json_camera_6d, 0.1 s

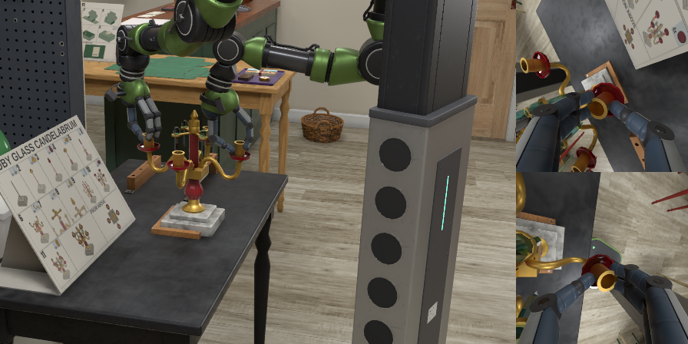R -48 -64 1847, 36 87 32, 93 -36 -6, 20, tips 0 -19 144, 12 19 146, -12 18 146. L -273 -89 1900, 29 96 -1, -63 20 75, 20, tips 0 19 145, 12 -19 146, -12 -18 146. Base. Camera 1491, 3 -95 -32
{"right": {"position": [-0.048, -0.064, 1.847], "rotation": [-0.064, -0.321, 0.945, 0.929, -0.365, -0.061], "gripper": 0.020, "thumb": [0.000, -0.019, 0.144], "index": [0.012, 0.019, 0.146], "middle": [-0.012, 0.018, 0.146]}, "left": {"position": [-0.273, -0.089, 1.900], "rotation": [-0.721, 0.214, -0.659, -0.629, 0.197, 0.752], "gripper": 0.020, "thumb": [0.000, 0.019, 0.145], "index": [0.012, -0.019, 0.146], "middle": [-0.012, -0.018, 0.146]}, "base": [0.000, 0.000, 0.000]}

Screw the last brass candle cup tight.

{"right": {"position": [-0.048, -0.065, 1.847], "rotation": [-0.124, -0.328, 0.936, 0.926, -0.378, -0.010], "gripper": 0.006, "thumb": [0.000, -0.018, 0.144], "index": [0.012, 0.019, 0.146], "middle": [-0.012, 0.017, 0.146]}, "left": {"position": [-0.273, -0.091, 1.900], "rotation": [-0.681, 0.223, -0.697, -0.665, 0.209, 0.717], "gripper": 0.006, "thumb": [0.000, 0.018, 0.144], "index": [0.012, -0.018, 0.146], "middle": [-0.012, -0.017, 0.146]}, "base": [0.000, 0.000, 0.000]}
